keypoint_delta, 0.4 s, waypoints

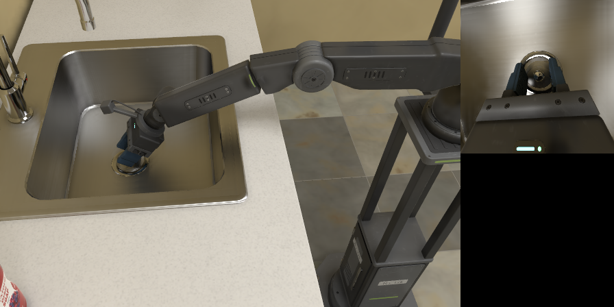R -245 798 723, -61 78 -12, -18 0 98, 40. Camera 1571, 0 74 67, 100 -1 0

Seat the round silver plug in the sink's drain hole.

R523446505509498450490499547
